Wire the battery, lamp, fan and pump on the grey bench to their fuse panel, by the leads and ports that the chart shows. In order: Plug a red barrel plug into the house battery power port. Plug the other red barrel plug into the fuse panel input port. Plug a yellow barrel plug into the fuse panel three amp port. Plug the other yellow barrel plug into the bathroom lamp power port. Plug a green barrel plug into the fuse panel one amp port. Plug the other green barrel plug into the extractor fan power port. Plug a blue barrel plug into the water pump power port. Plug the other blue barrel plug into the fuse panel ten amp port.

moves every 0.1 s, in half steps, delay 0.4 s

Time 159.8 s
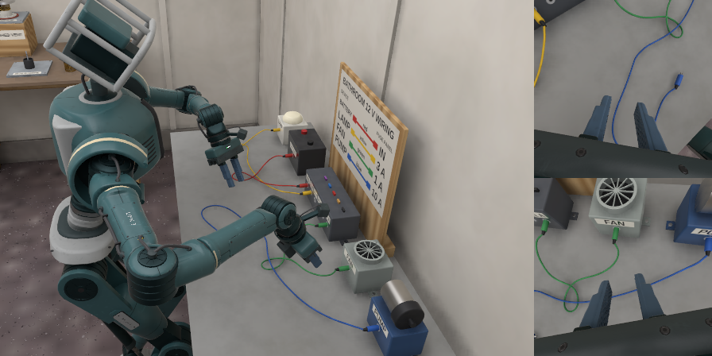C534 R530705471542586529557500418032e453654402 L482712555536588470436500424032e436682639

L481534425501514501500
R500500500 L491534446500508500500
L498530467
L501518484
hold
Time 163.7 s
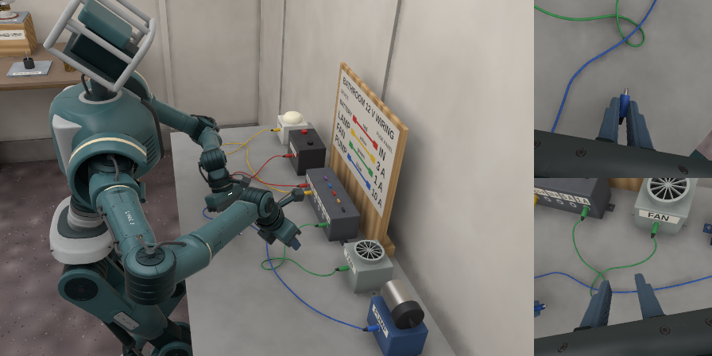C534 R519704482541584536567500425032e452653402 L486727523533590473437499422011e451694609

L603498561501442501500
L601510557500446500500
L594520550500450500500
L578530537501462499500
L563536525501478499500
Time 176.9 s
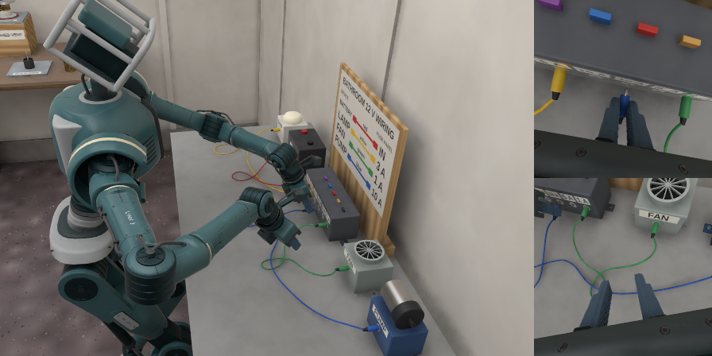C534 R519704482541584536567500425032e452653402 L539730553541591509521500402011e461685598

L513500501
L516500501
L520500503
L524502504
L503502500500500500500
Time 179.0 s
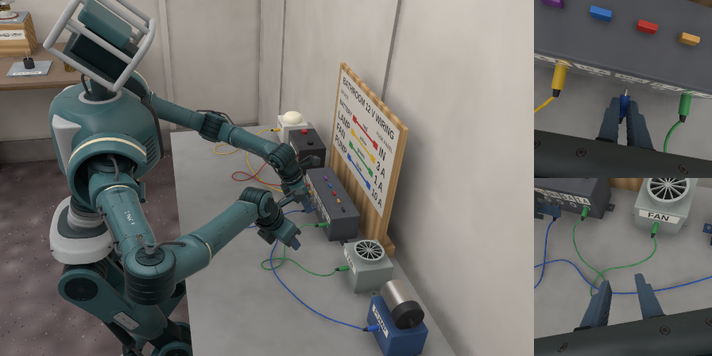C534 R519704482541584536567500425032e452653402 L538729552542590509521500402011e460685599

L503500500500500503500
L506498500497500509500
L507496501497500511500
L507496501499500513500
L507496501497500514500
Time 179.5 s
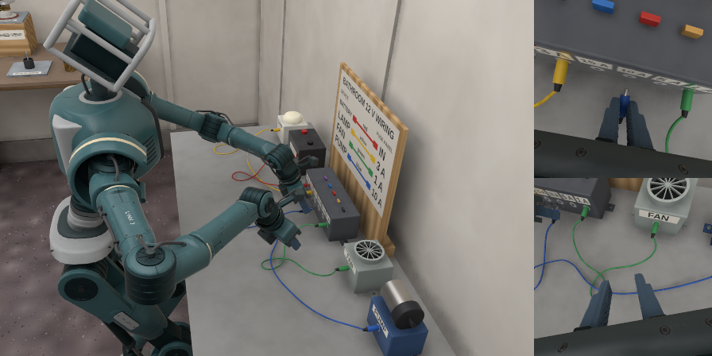C534 R519704482541584536567500425032e452653402 L537730552541591509521500402011e460686600

L507496501496500513500
L508498500499502510500
L510498501499502507500
L510500501499500504500
L509500503
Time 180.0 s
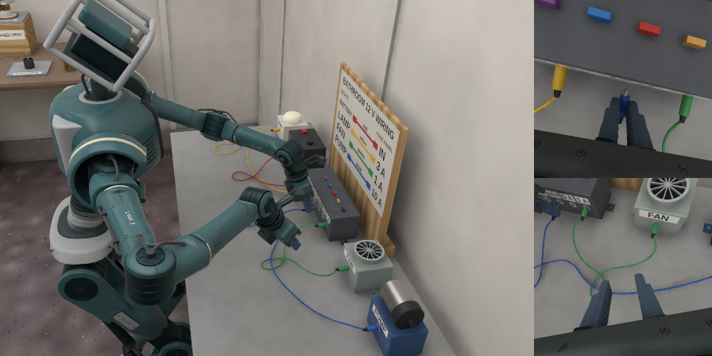C534 R519704482541584536567500425032e452653402 L539729553531595506521500402011e462683596

L510500501
L511498503
L514500503
L516502501
L517502503
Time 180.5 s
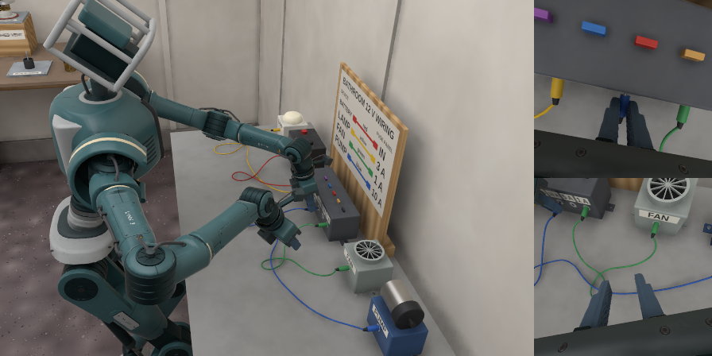C534 R519704482541584536567500425032e452653402 L541729553526596505521500402011e464680592

L520502503
L520502503
hold
hold
hold
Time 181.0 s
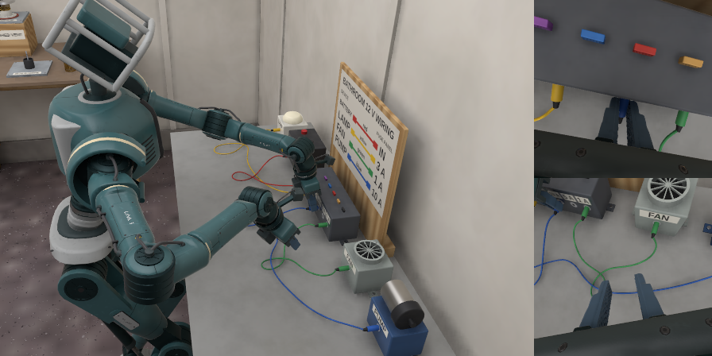C534 R519704482541584536567500425032e452653402 L542728554525597506521500402011e465678590

L503502500
L496502499
L494502497
hold
L494500497
hold
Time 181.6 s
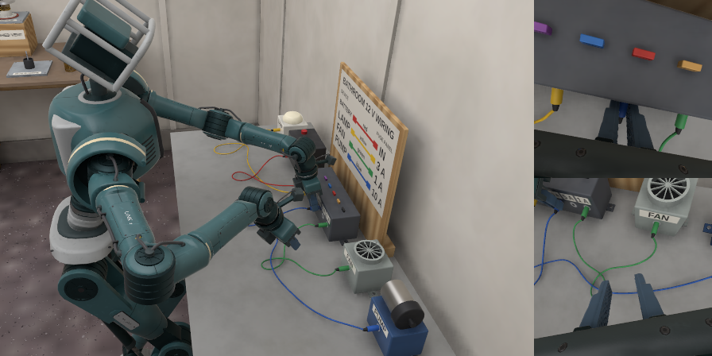C534 R519704482541584536567500425032e452653402 L543728554525597506521500402011e465678590

L500500500500500500500
hold
hold
hold
L500500500500500500513
hold
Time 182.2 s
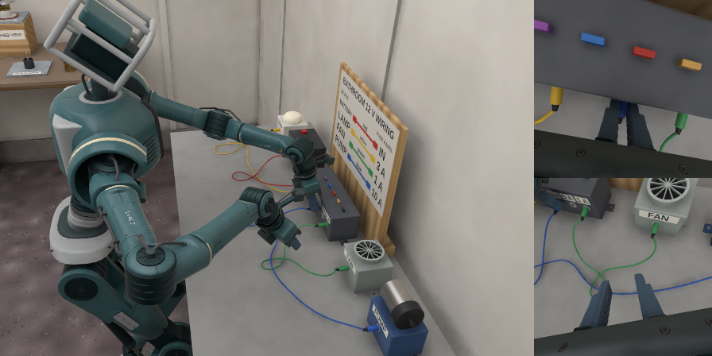C534 R519704482541584536567500425032e452653402 L543729554527596506521500402011e465679591

hold
hold
hold
hold
L490478499500500500508
L482456496
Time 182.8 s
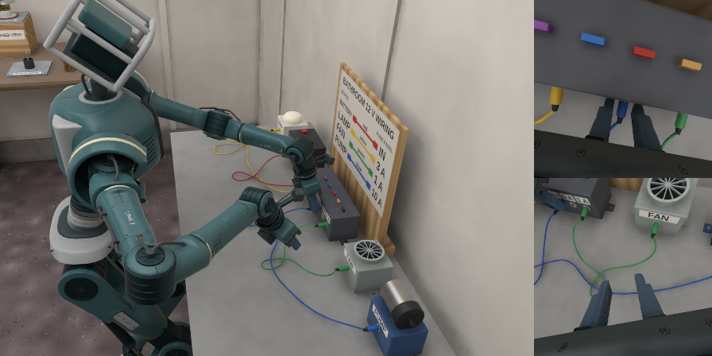C534 R519704482541584536567500425032e452653402 L543729554527596506521500402024e465679591

L474434495
L466422495500500503500
L452422492
L439430491
L431440488
L425448485e498482531
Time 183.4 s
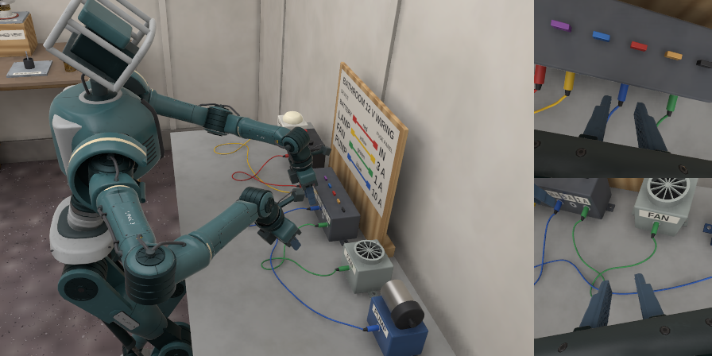C534 R519704482541584536567500425032e452653402 L538718553527596505521500402032e465677595

L418456484501500501500e500462540
L415462484e503450537
L419468485e502450533
L428474485e502450524
L442482488e500458520
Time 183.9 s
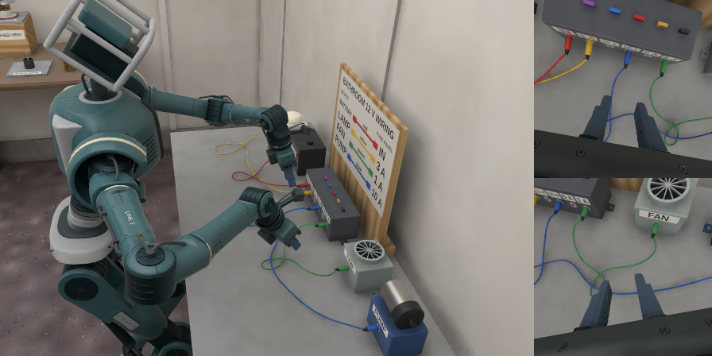C534 R519704482541584536567500425032e452653402 L521701549527596505521499402032e464673603

L457490492e502462510
L479496496
L493498499
hold
hold
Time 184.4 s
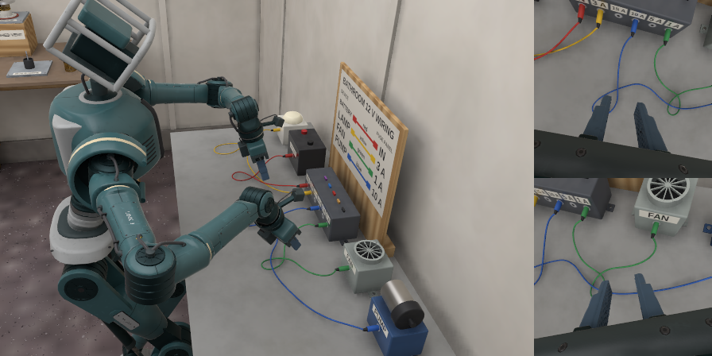C534 R519704482541584536567500425032e452653402 L502694545527596506521500402032e465661611

hold
hold
hold
L500502497
hold
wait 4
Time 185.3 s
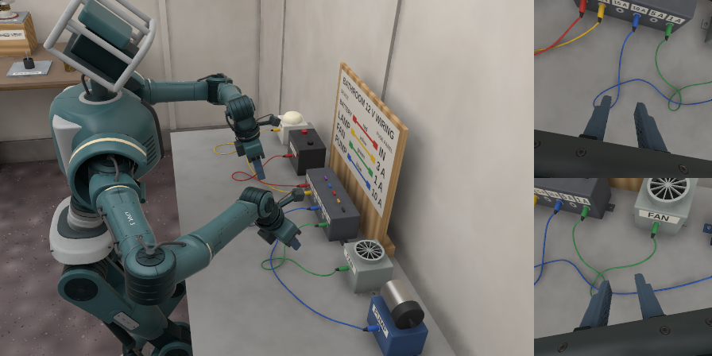C534 R519704482541584536567500425032e452653402 L501693544526596505521500402032e465658611

hold
hold
hold
hold
hold
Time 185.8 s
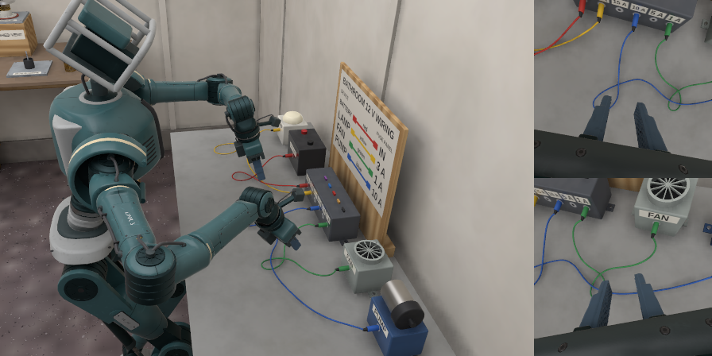C534 R519704482541584536567500425032e452653402 L501694544526596505521500402032e465658611

hold
hold
hold
hold
hold
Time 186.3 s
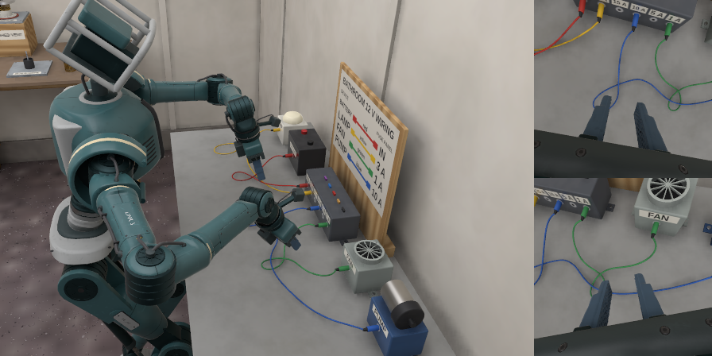C534 R519704482541584536567500425032e452653402 L501694544526596505521500402032e465658611

done
